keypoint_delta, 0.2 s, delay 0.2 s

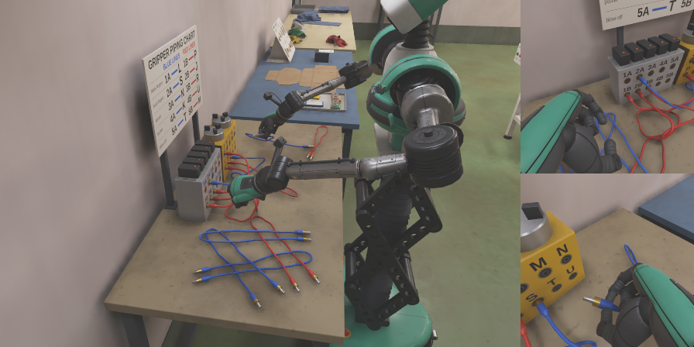R 0 716 1429, -44 85 -29, -29 17 94, 1, tips 17 35 106, 19 56 108, 6 45 63, -10 43 56, -22 42 51. L -35 638 902, 10 87 49, 98 1 -21, 13, tips 18 -27 106, 17 -67 108, 6 -43 74, -10 -40 66, -22 -39 59. Base. Camera 818, 0 53 85, 100 0 0

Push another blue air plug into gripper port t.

R493514455474500543489500536t503519488i505481487m500499501r500500500l500500500 L500500500504500499495500501t500500500i500500500m500500500r500500500l500500500 B500500500
